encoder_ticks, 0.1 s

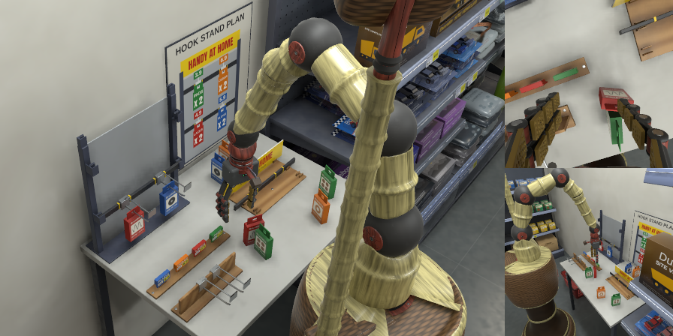R joints -7 18 41 96 2 24 4, 526 62 150, 1 2 -100, 1 -100 -1, 80. Torso joints 304. Camera -554 788 1447, 61 -44 -66, -54 -84 6
1973,2250,2517,3144,2072,2318,2092,80,304

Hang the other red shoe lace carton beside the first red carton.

2017,2232,2527,3171,2061,2305,2119,80,304
